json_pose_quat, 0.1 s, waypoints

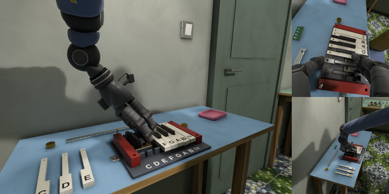R 477 -668 858, -55 -4 -83, -26 96 13, 85, tips 0 -58 177, 15 42 178, -15 57 178. Base. Camera 608 -241 1047, -33 -92 -20, -94 34 -1
{"arm": {"position": [0.477, -0.668, 0.858], "rotation": [0.289, 0.147, -0.946, -0.025], "gripper": 0.085, "thumb": [0.000, -0.058, 0.177], "index": [0.015, 0.042, 0.178], "middle": [-0.015, 0.057, 0.178]}, "base": [0.000, 0.000, 0.000]}

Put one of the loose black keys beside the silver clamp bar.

{"arm": {"position": [0.480, -0.671, 0.888], "gripper": 0.071, "thumb": [0.000, -0.052, 0.177], "middle": [-0.015, 0.045, 0.178]}}
